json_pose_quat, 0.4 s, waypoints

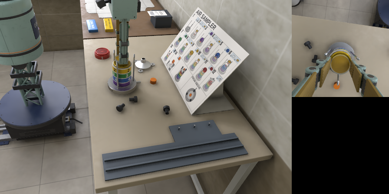R 549 -588 162, -1 0 -100, 0 100 0, 54. Base. Camera 430 -1359 632, 22 72 -66, 97 -23 7
{"arm": {"position": [0.549, -0.588, 0.162], "rotation": [0.005, 0.002, -1.000, -0.001], "gripper": 0.054}, "base": [0.000, 0.000, 0.000]}

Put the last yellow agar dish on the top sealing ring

{"arm": {"position": [0.549, -0.588, 0.157], "rotation": [-0.001, 0.004, -1.000, -0.002], "gripper": 0.051}, "base": [-0.001, 0.000, 0.000]}
